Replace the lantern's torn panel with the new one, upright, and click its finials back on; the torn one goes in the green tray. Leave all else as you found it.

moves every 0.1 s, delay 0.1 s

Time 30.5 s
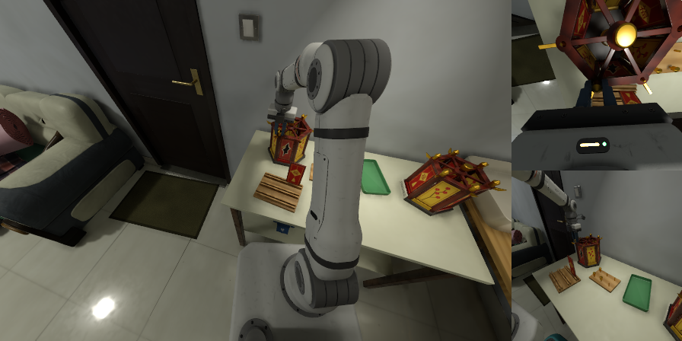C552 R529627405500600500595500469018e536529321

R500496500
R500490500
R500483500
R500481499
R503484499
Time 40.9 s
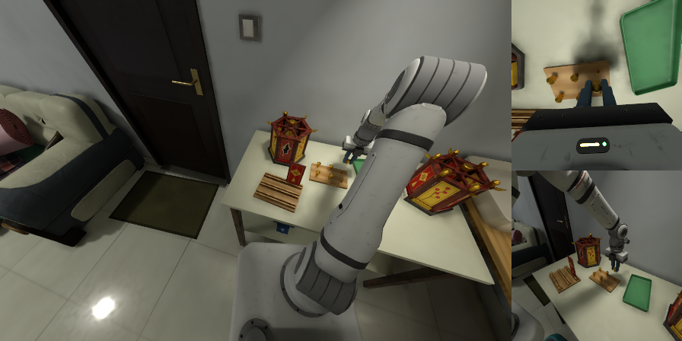C552 R610654383500600500595501468017e573535320

R501516500
hold
hold
hold
R499505500
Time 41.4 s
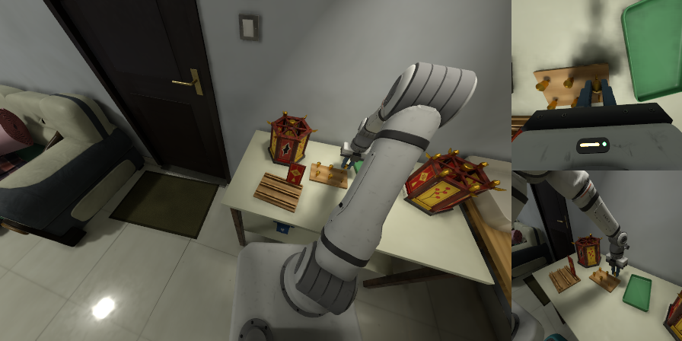C552 R611660383500600500595500468017e576538323

R499510500
R499512500
R500510500
R500509499
R500508499
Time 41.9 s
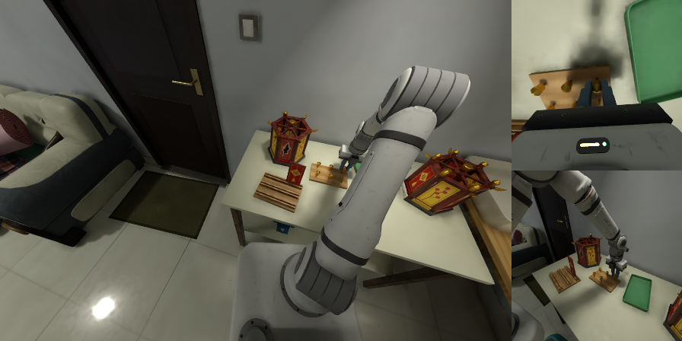C552 R611665383500600500595500468017e577540325

R500505500
hold
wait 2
R500499500500500500515
hold
hold
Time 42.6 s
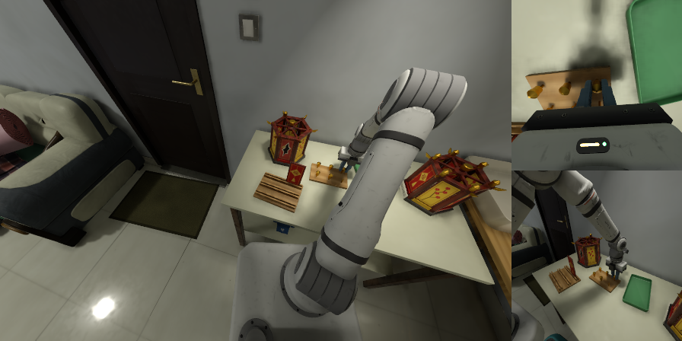C552 R611667382500600500595500468017e577541326

hold
hold
hold
R500494500
R500482500
R498467501
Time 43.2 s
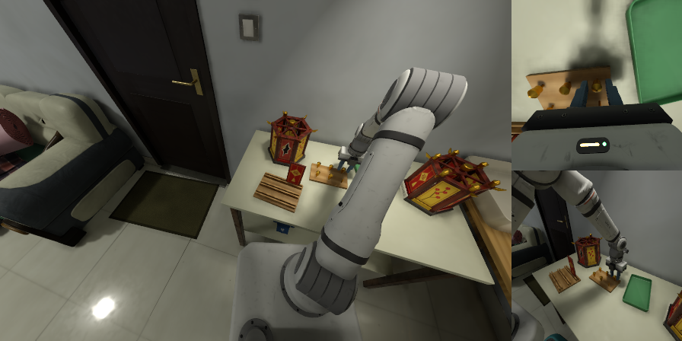C552 R611666382500600500595500468032e577541326

R494455503
R487451509500499500500
R478454518500497500500
R471459524499495500500
R467463528499494500500
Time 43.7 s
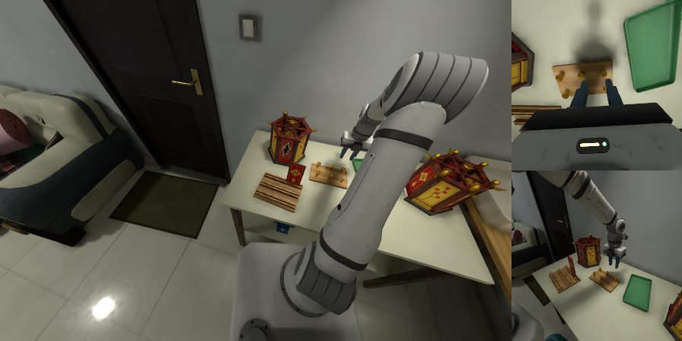C552 R606645387500600501595500470032e570532319

R466464529500495500500
R465465529500495500500
R464466529500494501500
R463468530500494501500
R462471531500494500500
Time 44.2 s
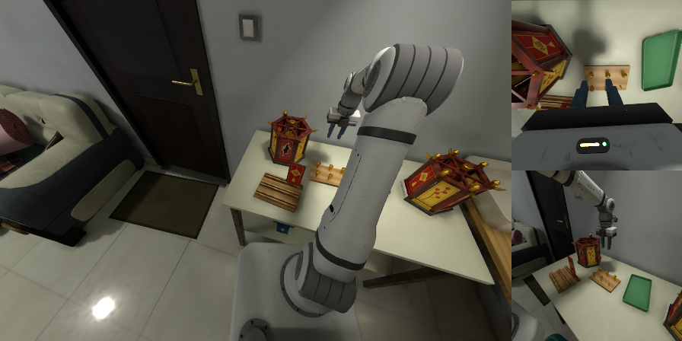C552 R588626401500600500598500479032e560530320

R460475533500494500500
R459481535500494500500
R458486536500495501500
R457491536501495501500
R456495536501495500500
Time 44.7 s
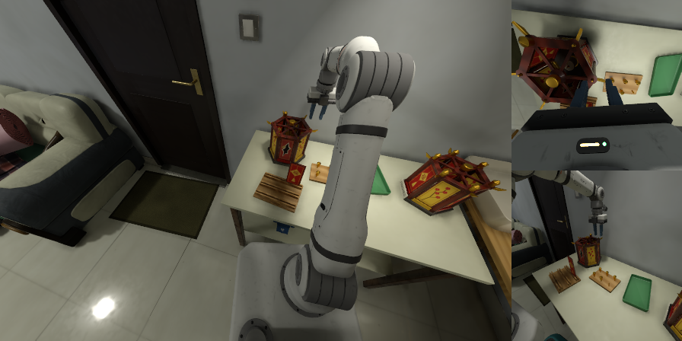C552 R567614419500600499599500490032e552536329

R456498536500495500500
R456500537500495500500
R462502532500495500500
R470504524501496500500
R482508515501497501500
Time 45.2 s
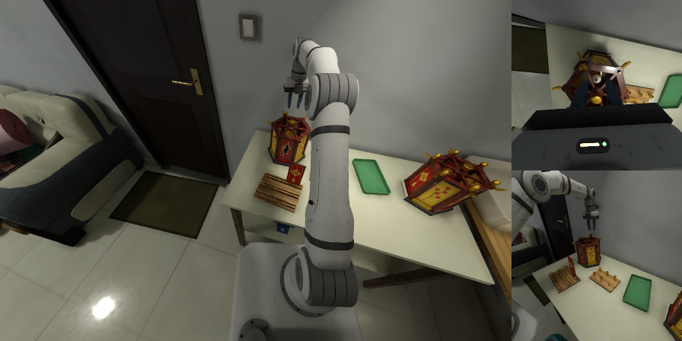C552 R545613437501600499600499499032e543551344

R491513508
R497513503
R499507501
hold
hold
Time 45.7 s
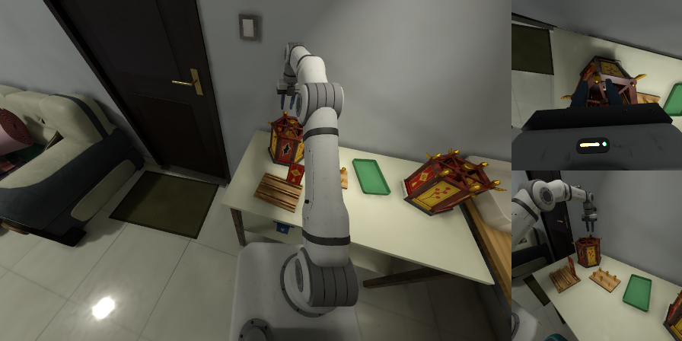C552 R540618441500600500600500501032e540556348

R500510499
R500520498
R501523499
R501518500
R500511499
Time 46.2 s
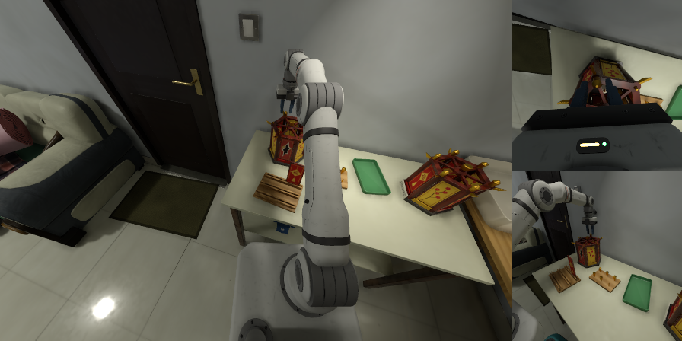C552 R540625441500600500600500501032e540556348

hold
hold
R500499500500500500468
hold
hold
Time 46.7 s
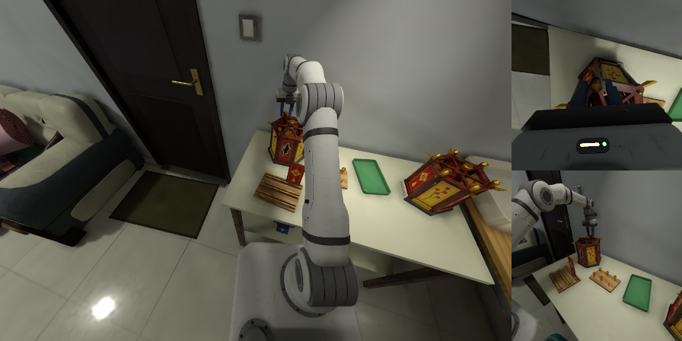C552 R540628441500600500600500501032e540557348

hold
hold
hold
R501499500
R501493500
R501487500
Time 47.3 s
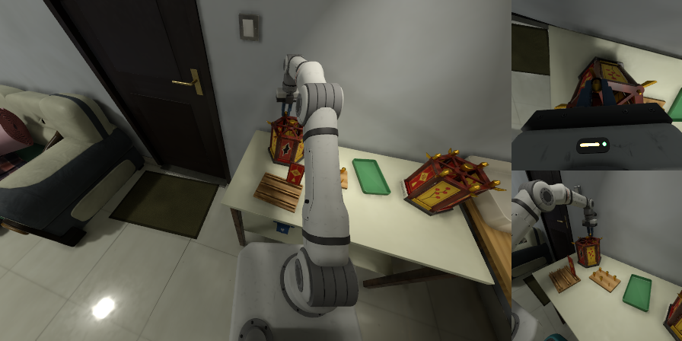C552 R540628441500600500600500501017e540557348

R500480500
R500482499
R502479497
R507477492500501500500
R514481484500503500500
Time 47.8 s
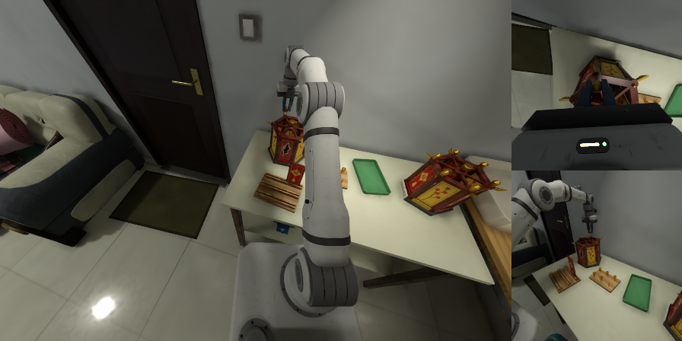C552 R540619441500600500600500501017e541555347

R522489476500505500500
R530495467500507500500
R536498460500508500500
R538500458499508500500
R538502458499508500500
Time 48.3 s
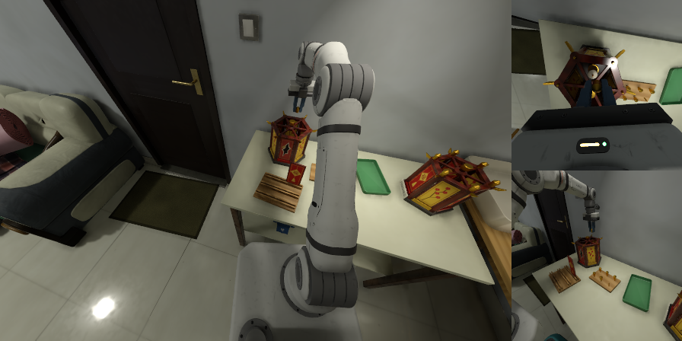C552 R552614427500600501600500492017e546540335

R538506458499508499500
R537510458500508499500
R536515460500509500500
R536519461500509500500
R535524463499509500500
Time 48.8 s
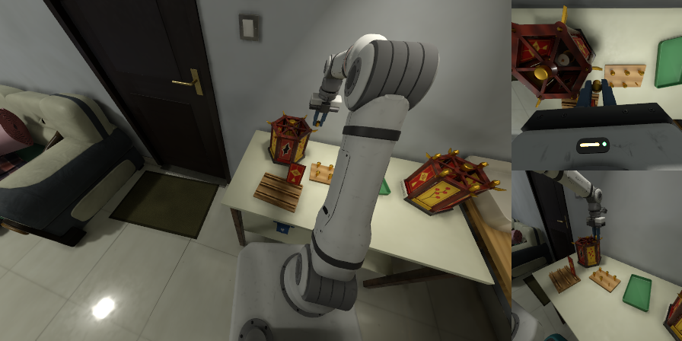C552 R572618406500600500597500477017e553529319

R533528464499509500500
R531532466500508500500
R530535467500508499500
R529535467500508499500
R529536468500508500500
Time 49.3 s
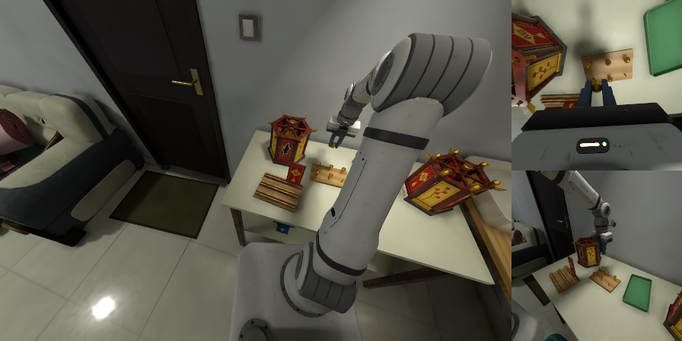C552 R589633387500600500593500462017e560526313

R530536468500508500500
R529535469499508500500
R524530474500507499500
R518527480500505499500
R510524488500503500500
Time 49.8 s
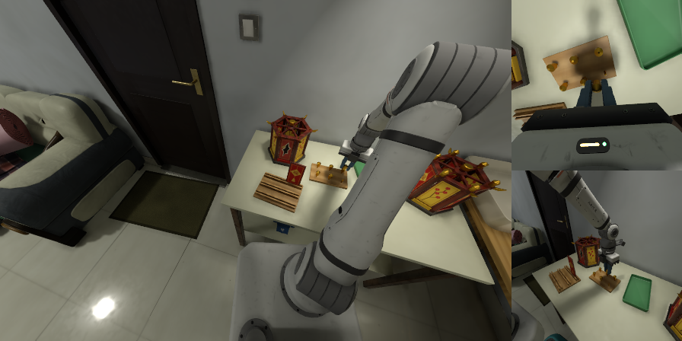C552 R603651371500600500586500449017e569528313

R504522495
R501514499
hold
hold
hold
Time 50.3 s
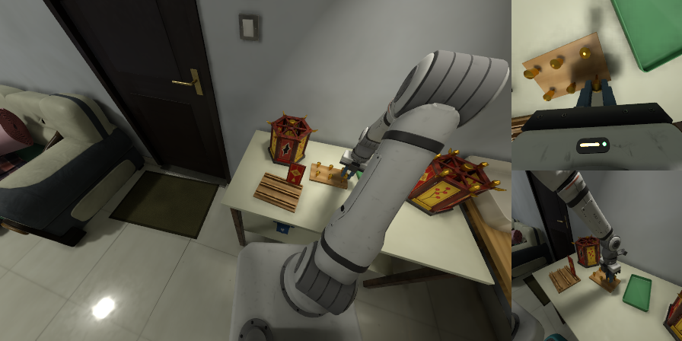C552 R606660368500600500585500447017e573532316

R499505500
R498511500
R499513500
R500510500
R500509500
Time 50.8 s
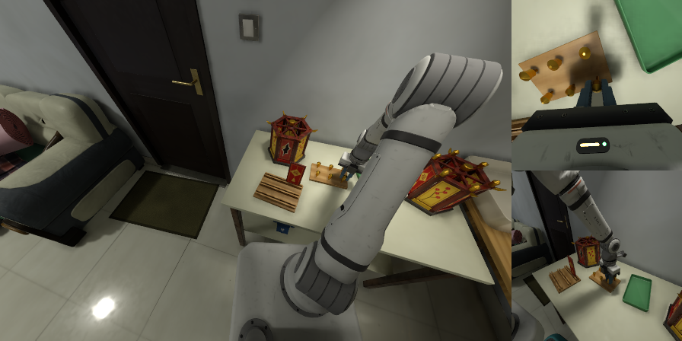C552 R606664368500600500585500447017e574533317

R500508500
R500505501
R500501500
hold
hold
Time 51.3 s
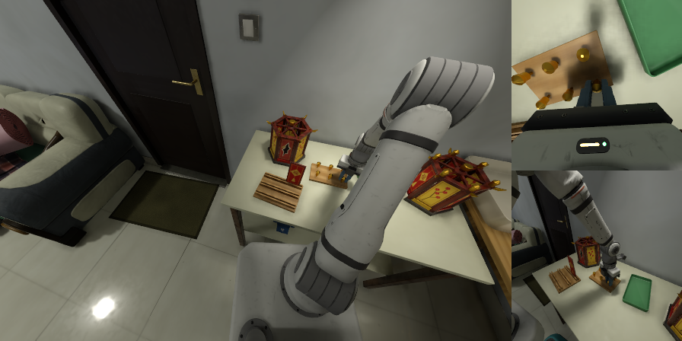C552 R606667368500600500585500447017e575535319

R500500500500500500515
hold
hold
hold
hold
hold
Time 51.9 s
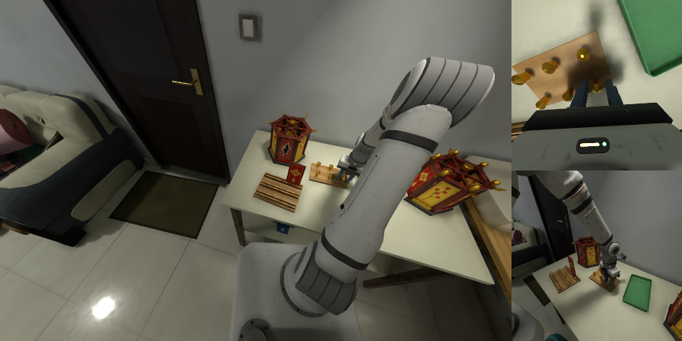C552 R606667368500600500585500447032e575535319

R500494500
R500483500
R499469501
R496458502
R490453507500498500512
R483454514500494500500
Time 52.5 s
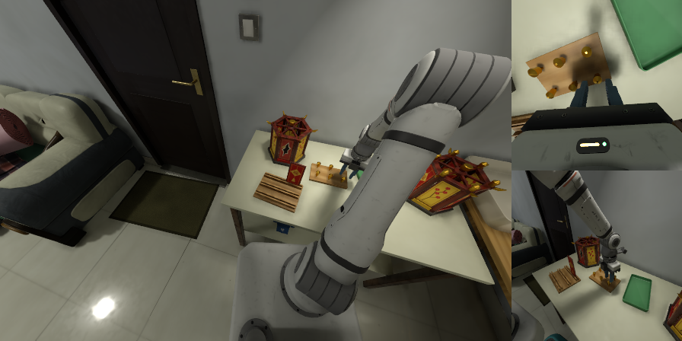C552 R605656369500600500585500447032e571530314

R477458520500492500500
R472462524499491500500
R470464525500490500500
R469464525500490500500
R469464525500490500500
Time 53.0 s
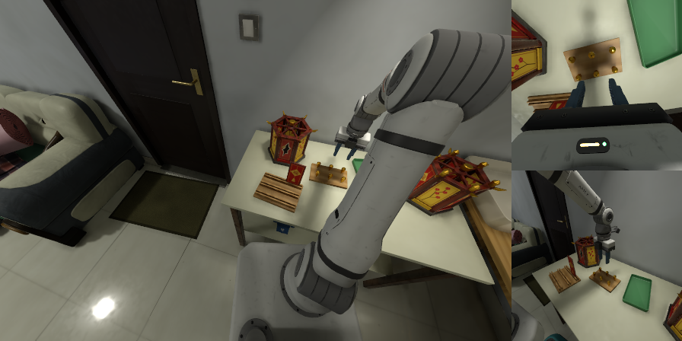C552 R593634379500600500591500459044e561524308

R468466527500490501500
R466470529500490501500
R465474530500490500500
R462479532500489500500
R461485533500490500500
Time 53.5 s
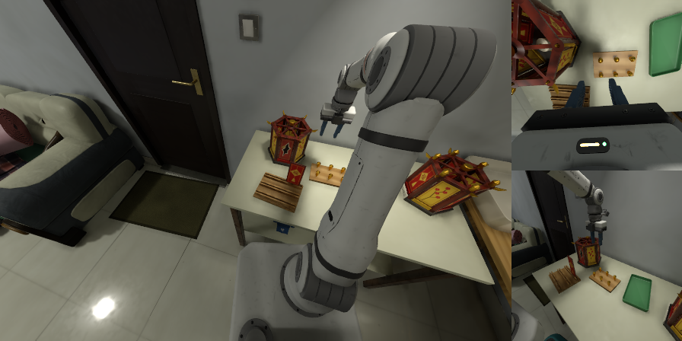C552 R576617393500600500597500476044e553523310

R460491534500490501500
R459495534500491501500
R460498534500491500500
R461500533501491500500
R468502527501492500500
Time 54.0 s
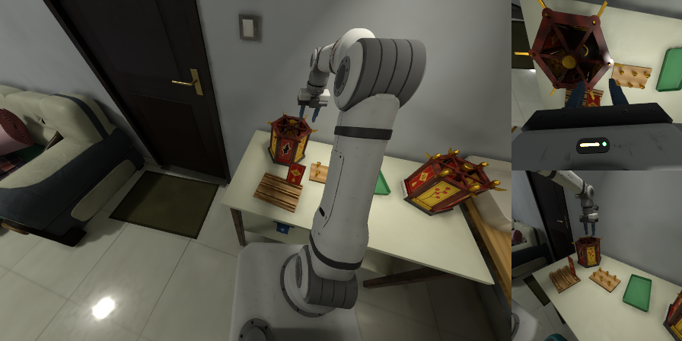C552 R555613411500600499600500494044e547529321

R478504519500494501500
R488508511
R495513505
R498513501501500500500
R499507500
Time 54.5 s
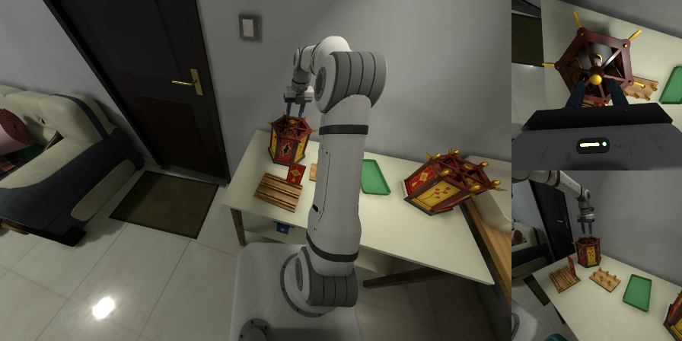C552 R545616420500600499600500503044e543535329

hold
hold
hold
R500507499
R500515499
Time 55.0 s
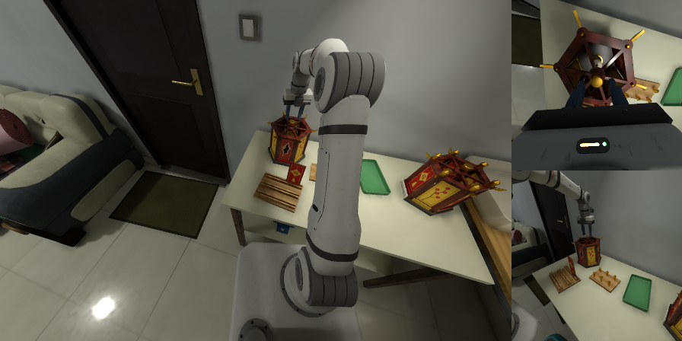C552 R545618420500600500600500503044e543535329

R500518500
R500515500
R500508500
hold
hold
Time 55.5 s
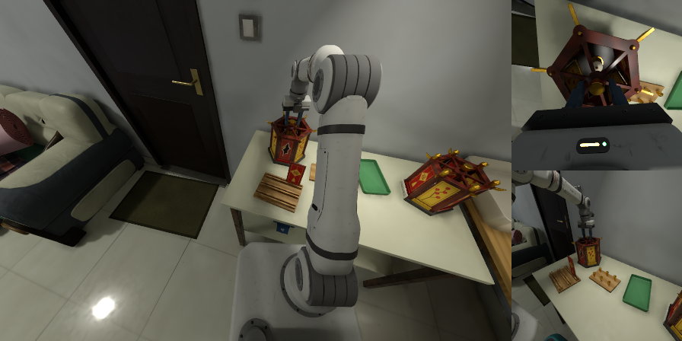C552 R545625420500600500600500503044e543537331

R500500500500500500460
R500500500500500500460
R500500500500500500460
R500500499500500500464
hold
hold
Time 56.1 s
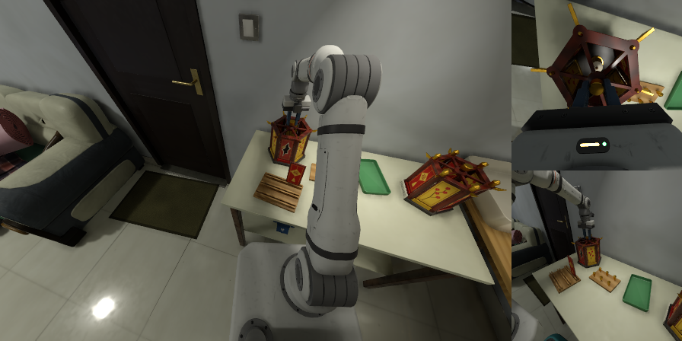C552 R545625420500600500600500503027e543537331

R500498500
R500491500
R500482500
R501474499
R502471497
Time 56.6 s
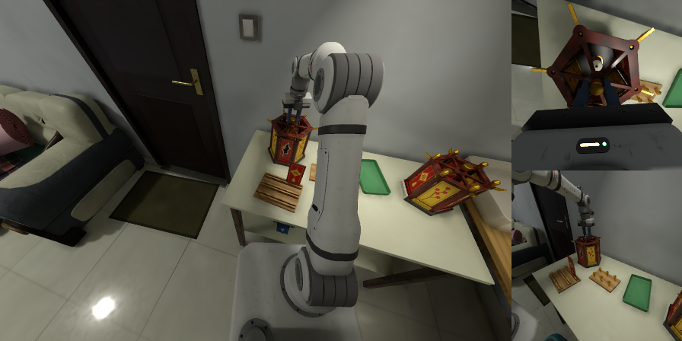C552 R545621420500600500600500503027e543536330

R507475491
R514481484
R523489473500499500500
R531496465
R535499459
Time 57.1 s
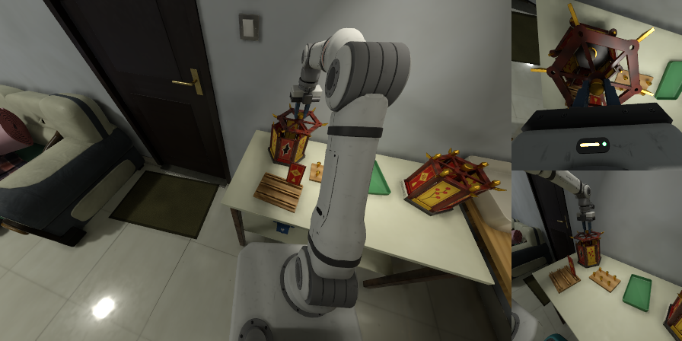C552 R552611411500600500600500504027e545530322

R536500458499499500500
R535502457
R534506456499499499500
R532511455500499499500
R530516455
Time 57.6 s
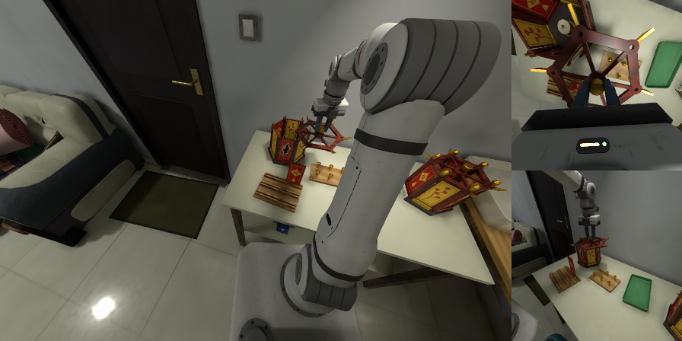C552 R570613389500600500600500505027e550521306

R526521456500499500500
R523526458
R519531459499499500500
R516535461
R514538462500499499500
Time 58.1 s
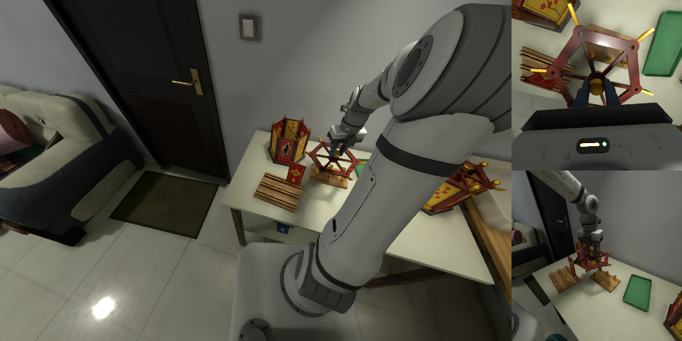C552 R582626367499600500600501507027e553517295

R513539462500499499500
R513539462500499500500
R513539463499499500500
R512539463
R512538463500499500500
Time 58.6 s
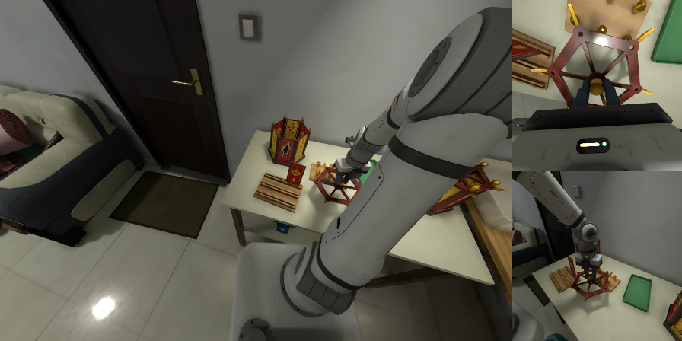C552 R589647348500600500600500508027e558517294

R511536465500499500500
R510533470
R506528481
R503524491
R501519498
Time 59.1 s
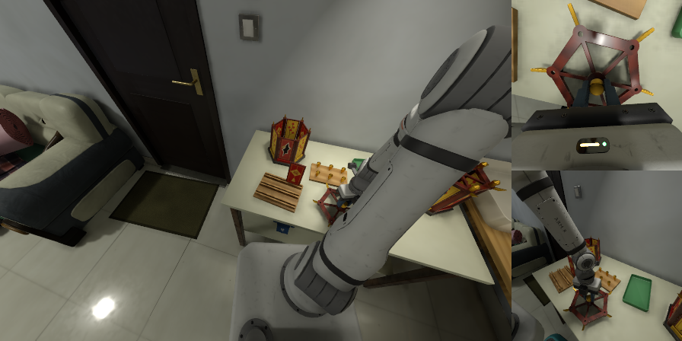C552 R594664333500600500600500509027e568522299

R500515500
R500508500
hold
hold
R500501500500500500517
hold
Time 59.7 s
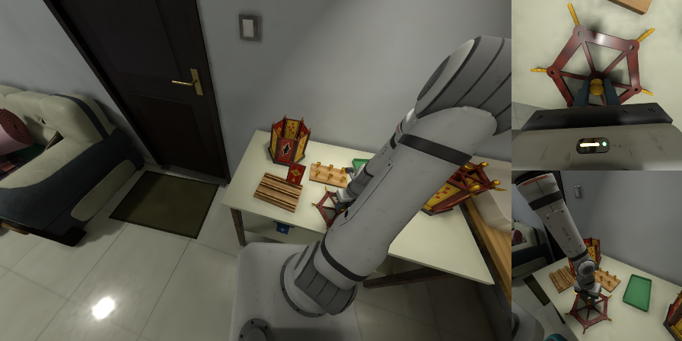C552 R594670333500600500600500509027e572525304

hold
hold
hold
hold
R500493500
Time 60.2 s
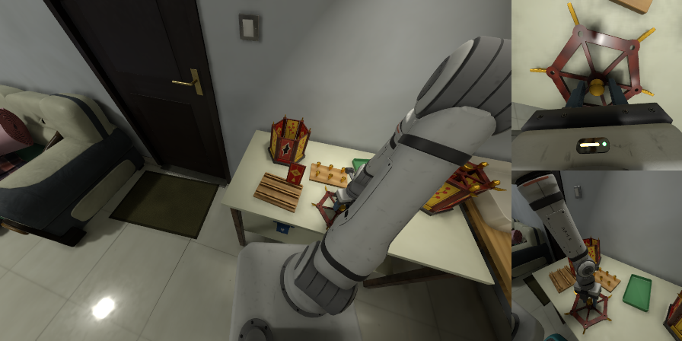C552 R594670333500600500600500509044e572525304

R500483500
R498474501500499500486
R496472504500498500500
R492472511500494500500
R486472518500489500500
